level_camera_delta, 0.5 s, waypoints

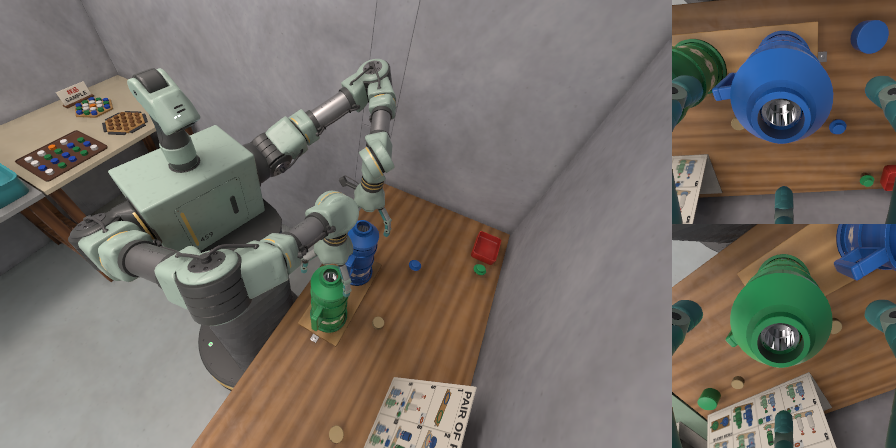R 21 717 422, 0 100 0, 100 0 0, 133, tips 0 -74 146, 65 37 147, -65 37 147. L 120 718 596, -1 100 0, 8 0 100, 133, tips 0 75 147, 65 -37 147, -65 -37 147. Base. Camera 1025, 3 78 63, 100 -4 0

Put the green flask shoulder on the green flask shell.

R497523498500482500482t500508501i494497501m507496501 L497525498501486499470t500490502i488506502m511506502 B500500500
